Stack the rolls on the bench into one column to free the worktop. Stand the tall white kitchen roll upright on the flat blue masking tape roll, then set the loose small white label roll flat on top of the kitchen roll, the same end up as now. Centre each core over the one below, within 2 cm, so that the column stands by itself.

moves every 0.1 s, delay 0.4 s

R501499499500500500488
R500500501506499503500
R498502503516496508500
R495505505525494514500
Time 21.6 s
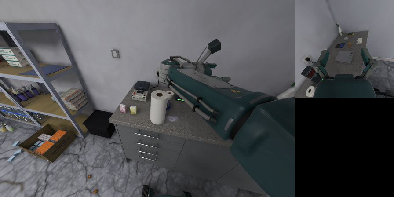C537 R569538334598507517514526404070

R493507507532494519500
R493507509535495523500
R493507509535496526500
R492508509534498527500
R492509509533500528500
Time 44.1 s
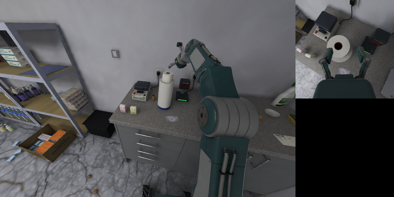C537 R545558410477566572595499531063

R506488480
R504493489
R502496496
R501498499500500500500
hold
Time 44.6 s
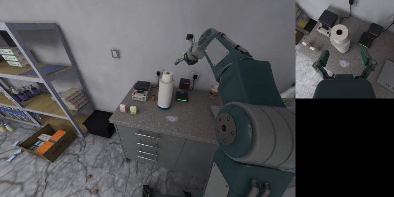C537 R551547393477565573595500531070

hold
hold
hold
hold
hold
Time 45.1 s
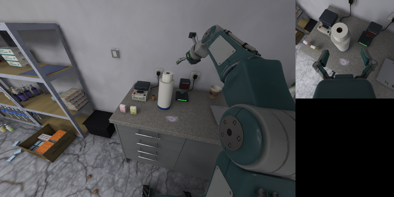C537 R552546391477565573595500530070

hold
hold
hold
hold
hold
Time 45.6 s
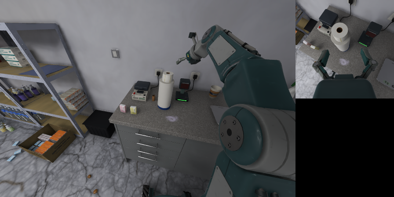C537 R552546391477565573595500530070

done
